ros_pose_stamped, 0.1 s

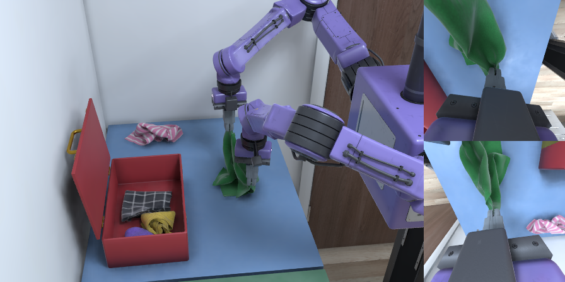R 437 -298 141, 0 0 -100, 100 8 0, 2. L 389 -133 62, 0 0 -100, -97 23 0, 2. Base. Camera 560 856 890, -5 -82 -57, -100 7 -2
right_pose: {position: {x: 0.4367, y: -0.2980, z: 0.1414}, orientation: {x: 0.678, y: 0.735, z: 0.000, w: 0.001}}
right_gripper: {position: 0.0024}
left_pose: {position: {x: 0.3887, y: -0.1330, z: 0.0624}, orientation: {x: 0.619, y: -0.785, z: 0.002, w: 0.001}}
left_gripper: {position: 0.0024}
base: {forward: 0.0000, left: 0.0000, turn_left: 0.000}

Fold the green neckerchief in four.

right_pose: {position: {x: 0.4294, y: -0.2941, z: 0.1597}, orientation: {x: 0.681, y: 0.732, z: 0.001, w: 0.003}}
right_gripper: {position: 0.0017}
left_pose: {position: {x: 0.3880, y: -0.1226, z: 0.0958}, orientation: {x: 0.635, y: -0.773, z: 0.004, w: -0.001}}
left_gripper: {position: 0.0035}
base: {forward: -0.0001, left: 0.0000, turn_left: 0.000}
